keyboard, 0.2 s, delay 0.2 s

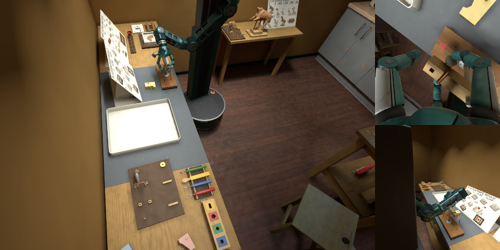R -90 908 1136, 19 92 -33, -24 37 90, 70, tips 0 -47 152, 36 21 152, -36 20 152. Base. Camera 1863, 5 82 57, 100 -6 0

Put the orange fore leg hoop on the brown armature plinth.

> z2 index 3 1 0 middle -3 1 0
